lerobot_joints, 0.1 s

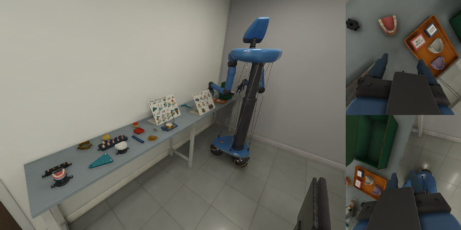R joints 2 -30 137 0 -82 31, 341 -222 1020, 43 -1 -90, -49 -84 -23, 35. L joints 13 -6 111 17 -90 -31, 459 236 972, 31 -23 -92, -37 -92 11, 82. Torso joints 832. Base. Camera -1484 1522 1622, 86 -29 -41, -31 -95 1
{"right_j1.pos": 1.7, "right_j2.pos": -29.9, "right_j3.pos": 137.2, "right_j4.pos": 0.2, "right_j5.pos": -82.0, "right_j6.pos": 31.4, "right_grip.pos": 37, "left_j1.pos": 12.9, "left_j2.pos": -5.6, "left_j3.pos": 110.5, "left_j4.pos": 17.1, "left_j5.pos": -89.6, "left_j6.pos": -31.4, "left_grip.pos": 87, "t1.pos": 832.1, "forward.pos": 0.0, "left.pos": 0.0, "turn_left.pos": 0.0}

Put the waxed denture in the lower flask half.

{"right_j1.pos": 1.7, "right_j2.pos": -29.9, "right_j3.pos": 137.2, "right_j4.pos": 0.2, "right_j5.pos": -82.0, "right_j6.pos": 31.3, "right_grip.pos": 37, "left_j1.pos": 13.0, "left_j2.pos": -1.7, "left_j3.pos": 105.4, "left_j4.pos": 17.7, "left_j5.pos": -90.6, "left_j6.pos": -40.1, "left_grip.pos": 87, "t1.pos": 832.1, "forward.pos": -0.2, "left.pos": 0.0, "turn_left.pos": 0.0}
